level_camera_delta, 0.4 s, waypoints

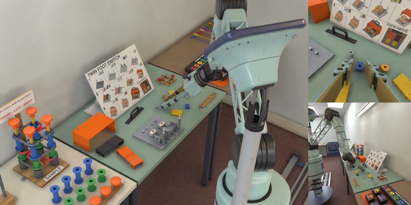R 89 1405 1925, -70 70 11, 16 0 99, 38. Base. Camera 1443, 1 59 81, 100 -1 0

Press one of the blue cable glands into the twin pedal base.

R500508500500500500500 B500500500
